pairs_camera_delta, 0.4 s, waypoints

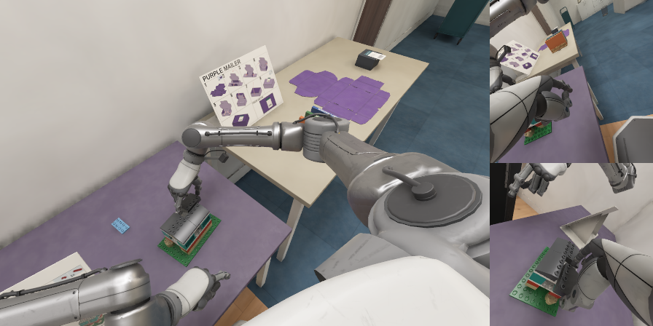R -182 126 762, -4 69 72, -57 58 -58, 46, tips 12 8 134, 17 94 136, 7 47 77, -11 44 69. L -91 336 570, 10 68 73, -46 68 -57, 0, tips 27 -85 102, 31 -119 131, 5 -43 71, -11 -40 63. Base. Camera 778, 0 -66 -75

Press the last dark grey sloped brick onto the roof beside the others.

R: position x=+1 y=-3 z=-2 rotation rx=-7.4 ry=-3.7 rz=+3.2 grip=-1 thumb thumb_x=+0 thumb_y=+0 thumb_z=+0 index index_x=+0 index_y=+0 index_z=+0 middle middle_x=+0 middle_y=+0 middle_z=+2 ring ring_x=+0 ring_y=+0 ring_z=+2 | L: position x=+0 y=+0 z=+0 thumb thumb_x=+0 thumb_y=+0 thumb_z=+0 index index_x=+0 index_y=+0 index_z=+0 middle middle_x=+0 middle_y=+0 middle_z=-1 ring ring_x=+0 ring_y=+0 ring_z=+0 | base forward=+0 left=+0 turn_left=+0.0
